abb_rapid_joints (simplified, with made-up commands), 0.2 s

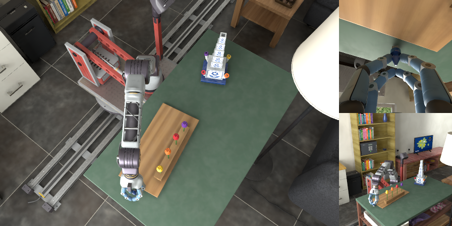R joints 56 32 66 -2 58 -85, 718 -620 886, 21 -37 -91, 87 50 0, 12, tips 18 -13 147, 18 15 146, -18 6 146, -18 -6 146. Torso joints 108. Base. Camera 973 -659 2158, -26 32 -91, 81 59 -2
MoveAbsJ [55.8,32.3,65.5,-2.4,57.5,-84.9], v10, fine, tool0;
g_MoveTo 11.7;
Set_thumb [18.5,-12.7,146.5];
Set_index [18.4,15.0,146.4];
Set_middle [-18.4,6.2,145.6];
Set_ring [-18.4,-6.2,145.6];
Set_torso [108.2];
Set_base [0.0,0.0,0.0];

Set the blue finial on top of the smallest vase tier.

g_MoveTo 0.0;
Set_thumb [18.5,-3.1,142.6];
Set_index [18.4,0.8,140.6];
Set_middle [-18.4,-5.1,140.0];
Set_ring [-18.4,5.2,140.1];
